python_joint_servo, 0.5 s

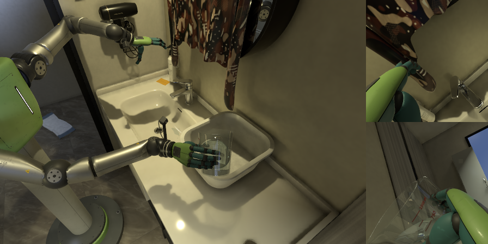R joints 61 -6 -54 38 -65 -54 155, 850 -22 1089, 96 20 -18, 27 -75 60, 96, tips 14 -15 122, 20 109 123, 3 104 126, -13 102 122, -28 99 105. L joints -5 100 13 117 49 -70 67, 513 512 1169, 24 24 -94, -81 -48 -33, 96, tips 15 36 106, 21 -130 107, 4 -130 109, -13 -131 104, -31 -125 83. Camera 827 -497 1653, -12 73 -67, 99 14 -2
right.servo_j([1.057, -0.108, -0.940, 0.660, -1.136, -0.948, 2.708])
right.gripper.move(0.096)
right.move_thumb(0.014, -0.015, 0.122)
right.move_index(0.020, 0.109, 0.123)
right.move_middle(0.003, 0.104, 0.126)
right.move_ring(-0.013, 0.102, 0.122)
right.move_little(-0.028, 0.099, 0.105)
left.servo_j([-0.094, 1.738, 0.230, 2.042, 0.857, -1.225, 1.178])
left.gripper.move(0.096)
left.move_thumb(0.015, 0.036, 0.106)
left.move_index(0.021, -0.130, 0.107)
left.move_middle(0.004, -0.130, 0.109)
left.move_ring(-0.013, -0.131, 0.104)
left.move_little(-0.031, -0.125, 0.083)

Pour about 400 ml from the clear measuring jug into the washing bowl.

right.servo_j([1.059, -0.105, -0.952, 0.658, -1.147, -0.947, 2.694])
right.gripper.move(0.092)
right.move_thumb(0.017, 0.035, 0.126)
right.move_index(0.019, 0.093, 0.128)
right.move_middle(0.004, 0.090, 0.126)
right.move_ring(-0.013, 0.096, 0.123)
left.servo_j([-0.091, 1.735, 0.229, 2.043, 0.856, -1.227, 1.175])
left.move_middle(0.004, -0.130, 0.108)
